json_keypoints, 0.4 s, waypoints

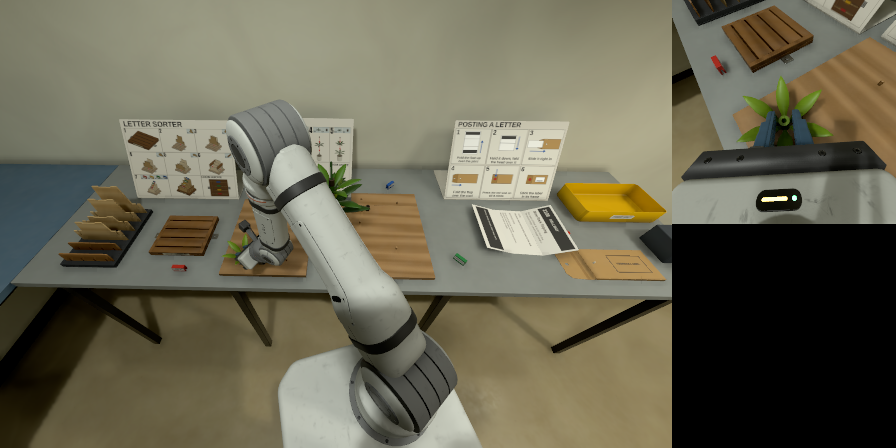R 557 292 31, 56 53 -64, 69 -72 1, 23. Base. Camera -1 129 739, 63 -17 -75, -26 -97 0
{"arm": {"points": [490.0, 228.5, 107.1, 542.6, 307.5, 30.5, 572.2, 276.5, 30.9]}, "base": [0.0, 0.0, 0.000]}

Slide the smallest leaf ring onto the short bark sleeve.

{"arm": {"points": [490.1, 229.2, 106.4, 550.5, 299.5, 29.5, 564.3, 285.0, 29.8]}, "base": [0.1, 0.0, 0.000]}
